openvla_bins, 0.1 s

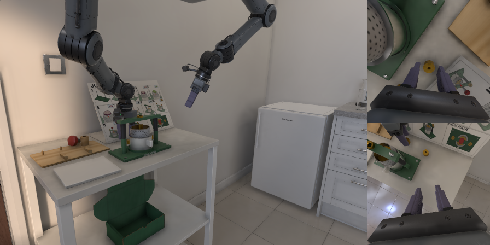R 25 -85 998, -43 86 29, 17 -23 96, 34. L -260 66 998, -1 97 24, -96 -7 27, 44. Base. Camera 334, 1 -97 -24

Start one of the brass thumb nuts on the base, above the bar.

128 128 128 128 128 128 93 128 131 129 128 128 128 119 128 128 128
